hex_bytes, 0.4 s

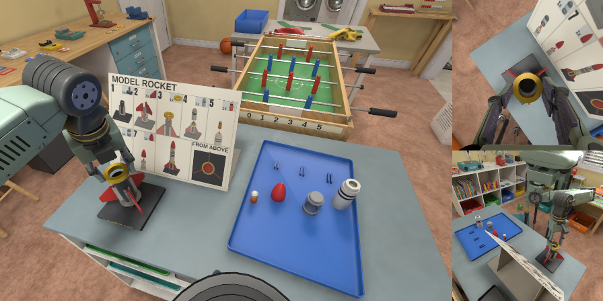R -269 387 323, -15 97 18, 77 0 63, 54. Base. Head 3 45. Camera 550, 0 71 71, 100 0 0

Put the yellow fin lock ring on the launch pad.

7E77F9879800800800948800800800800800
